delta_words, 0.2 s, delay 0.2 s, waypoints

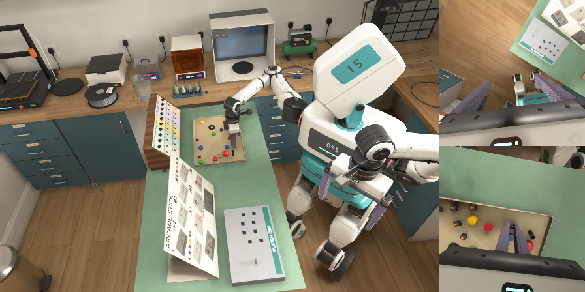R -3 1108 1082, 0 100 0, 10 0 -100, 13. L 295 727 443, 0 100 0, -70 0 72, 128. Base. Camera 1951, -5 72 70, 100 7 0

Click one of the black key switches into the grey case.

R right 1 up 22 near 4 tipaway 0 close 12 L right 0 B500500500
